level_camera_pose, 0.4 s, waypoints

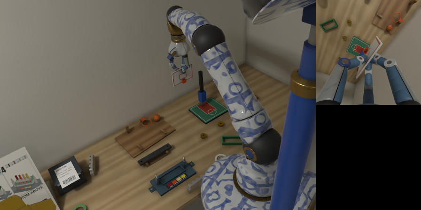R 0 710 1083, -1 100 0, -56 0 83, 0, tips 0 -11 146, 6 4 145, -6 4 145. Base. Camera 1002, -9 63 77, 99 15 0
R500678521499600500444500583000t500500500i500500500m500500500 B500500500

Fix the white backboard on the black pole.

R520674532500600499446501584001t500517490i488488490m510487491
